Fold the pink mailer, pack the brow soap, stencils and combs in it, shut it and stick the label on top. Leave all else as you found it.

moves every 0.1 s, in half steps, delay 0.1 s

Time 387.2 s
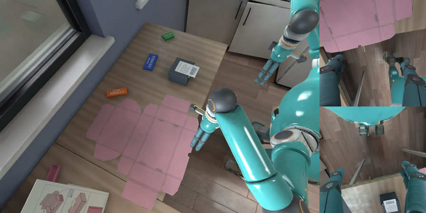C562 R610652373499600500438499422126t500425646i512574647m488574647e647611436 L538661308501600500562500578126t500575645i512426647m488426647e570623244

hold
R500496500e493504501 L500496500
R501486498e484508501 L500484500e492498498
R501472498e479502501 L501470498e486492498
R500458500502500501500e481490498 L501460498502500501500e490478498
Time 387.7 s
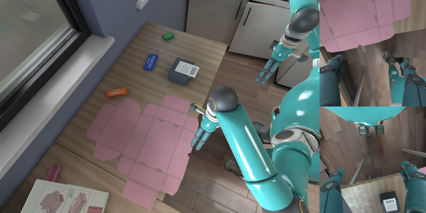C562 R610649373499600500438499422126t500425646i512574647m488574647e644612437 L538657307501600500562500578126t500575645i512426647m488426647e569622243

R502448501e485480495 L502448501e498462499
R503448499e490474493 L503446499e504452502
R501452498499500502500e496470494 L501452498e508448502
R501458498e498470495 L500458500499500502500e511448501
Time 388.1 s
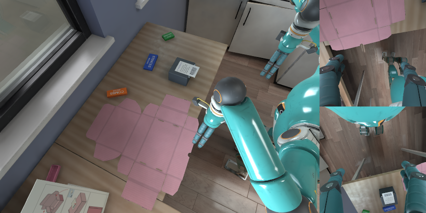C562 R611638372498600500438499422126t500425646i512574647m488574647e642606435 L538646307500600501562499578126t500575645i512426647m488426647e569612243

R500462500502500501500e500468496 L502460501e512446499
R500456500e503462493 L502456501e516438499
R503454499e508460493 L500454500502500501500e521432499
R503456499e508462493 L503454499e524430500
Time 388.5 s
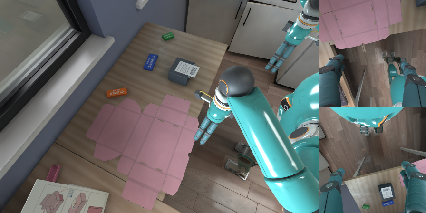C562 R611628372498600501438499422126t500425646i512574647m488574647e643598434 L539636307499600501562500578126t500575645i512426647m488426647e573599243

R501460498e510464493 L502458501e526430501
R500460500e511464492 L500460500e526428506
R500462500e512468493 L500462500e525430507
R498464499e513472491 L499464502e526428510
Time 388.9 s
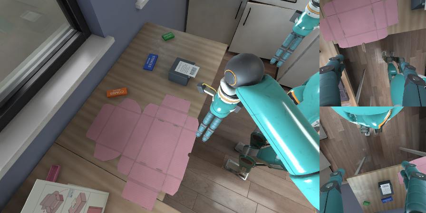C562 R611619372498600501438499422126t500425646i512574647m488574647e645591432 L539627307499600501562500579126t500575645i512426647m488426647e579583244

R497472501e516476490 L498472504500500500500e527424517
R496486505498500499500e516488494 L496488505499500497500e524434520
R495500506497500496500e505506498 L496504505497500496500
R496506505e496512500 L496510503
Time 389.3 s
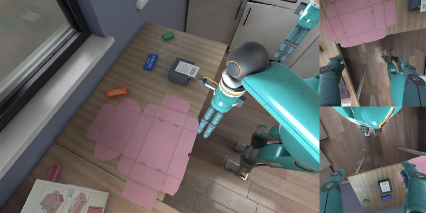C562 R611615373499600500438499422126t500425646i512574647m488574647e648588430 L539624307501600499562500579126t500575645i512426647m488426647e584569249

R497504501
hold
L501494498
R503496499
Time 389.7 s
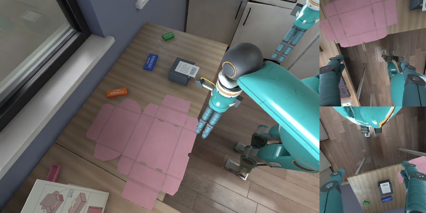C562 R610616373500600500438500422126t500425646i512574647m488574647e647589431 L538625308501600499562500579126t500575645i512426647m488426647e583570249

hold
L500498500
hold
hold
hold
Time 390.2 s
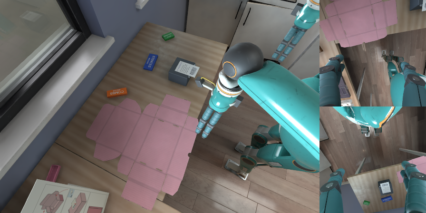C562 R610616373500600500438499422126t500425646i512574647m488574647e647589431 L538624308501600499562500579126t500575645i512426647m488426647e583570249

hold
R498500499
R492500498500504504500
R486502498500508509500
R479504497499510513500e507492503
